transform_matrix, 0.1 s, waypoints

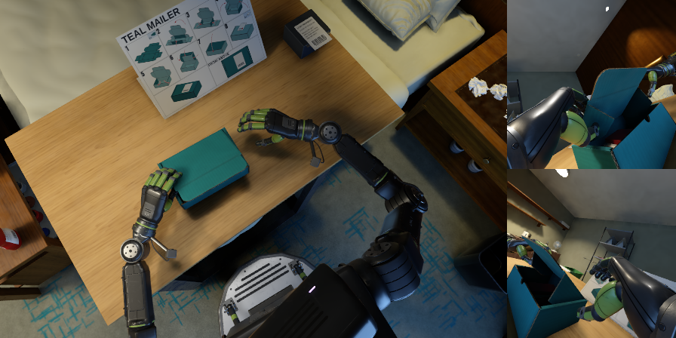R 521 -161 132, 38 71 -60, 49 40 77, 72, tips 15 4 125, 21 90 126, 4 91 125, -12 91 122, -28 91 108. L 513 86 108, 47 -77 -44, -37 28 -89, 20, tips 15 -34 121, 22 -69 125, 4 -68 124, -13 -70 122, -27 -72 109. Base. Camera 155 45 1125, 26 -15 -95, -49 -87 1
right matrix: -0.785 0.492 0.376 0.521 0.587 0.397 0.706 -0.161 0.198 0.775 -0.600 0.132; gripper: 0.072; thumb: 0.015 0.004 0.125; index: 0.021 0.090 0.126; middle: 0.004 0.091 0.125; ring: -0.012 0.091 0.122; little: -0.028 0.091 0.108
left matrix: -0.803 -0.367 0.470 0.513 -0.578 0.284 -0.765 0.086 0.147 -0.886 -0.440 0.108; gripper: 0.020; thumb: 0.015 -0.034 0.121; index: 0.022 -0.069 0.125; middle: 0.004 -0.068 0.124; ring: -0.013 -0.070 0.122; little: -0.027 -0.072 0.109
base: 0.000 0.000 0.000

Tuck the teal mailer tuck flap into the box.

right matrix: -0.779 0.556 0.290 0.522 0.589 0.491 0.642 -0.167 0.215 0.670 -0.710 0.147; gripper: 0.074; thumb: 0.015 0.003 0.125; index: 0.021 0.091 0.126; middle: 0.004 0.092 0.125; ring: -0.012 0.093 0.121; little: -0.028 0.094 0.108
left matrix: -0.804 -0.371 0.466 0.513 -0.576 0.286 -0.766 0.085 0.151 -0.884 -0.443 0.107; gripper: 0.005; thumb: 0.016 -0.037 0.120; index: 0.021 -0.064 0.124; middle: 0.004 -0.068 0.123
